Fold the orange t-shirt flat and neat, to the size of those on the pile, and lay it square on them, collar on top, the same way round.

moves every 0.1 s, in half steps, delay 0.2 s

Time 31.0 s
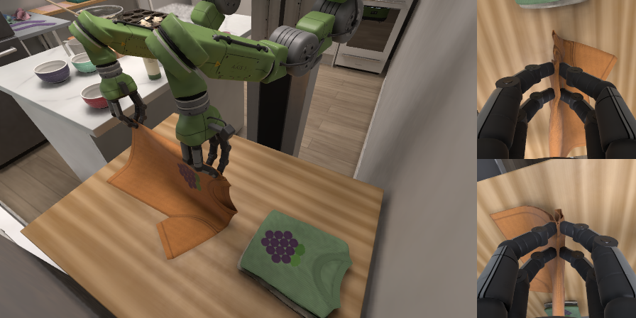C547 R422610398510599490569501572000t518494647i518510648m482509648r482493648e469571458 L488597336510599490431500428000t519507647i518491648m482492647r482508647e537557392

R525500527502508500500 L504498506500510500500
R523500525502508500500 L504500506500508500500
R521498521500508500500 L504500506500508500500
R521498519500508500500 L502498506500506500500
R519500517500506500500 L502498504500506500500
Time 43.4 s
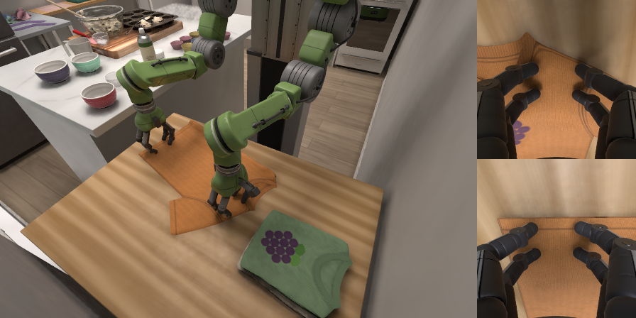C547 R432640402500600500569500572043t519471646i518529646m482530646r482470646e476586465 L497640339500600500431500428042t519529646i518471646m482471647r482529646e548580398

R502504500 L502504500
R502504500t500502500i500496500m500496500r500504500 L502504500
Rt500506499i500491498m500491498r500509498
R500502502t500509498i500486497m500486497r500514497
Ri500490498m500490498r500510498
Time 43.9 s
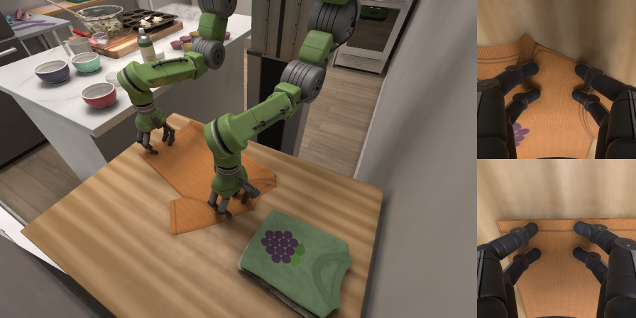C547 R431641402500600500569500572038t519473646i518526646m482527646r482473646e476586465 L497641340500600500431500427042t519529646i518471646m482471647r482529646e548580398

Rt500504500i500496500m500496500r500504500 Lr500500501
hold
Ri500502501m500502501r500498501
Rt500500501
Ri500501501m500501501r500499501 Lt500499500i500501500m500501500r500499500
R502500502t500508498i500489497m500489497r500511497 L504504502t500495500i500505500m500505500r500495500
R504500504t500518493i500475490m500475490r500525490 L504504506
R504500504t500527487i500464480m500464480r500536480 L506504508t500495500m500505500r500495500
